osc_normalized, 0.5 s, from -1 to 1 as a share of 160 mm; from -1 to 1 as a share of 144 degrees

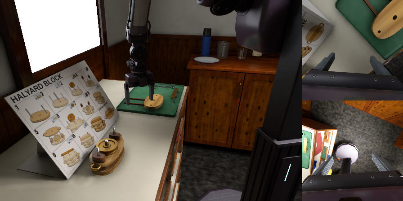R 457 -164 1242, 0 0 -100, 0 -100 0, 110. L 177 506 967, 0 0 -100, 25 -97 0, 100. Base. Camera -689 613 1371, 89 -16 -42, -18 -98 0

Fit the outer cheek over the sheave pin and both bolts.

[0.000, 0.000, 0.000, 0.000, 0.000, 0.000, -1.00, 0.482, -0.299, -0.080, -0.001, -0.002, -0.142, -0.81, 0.000, 0.000, 0.000]
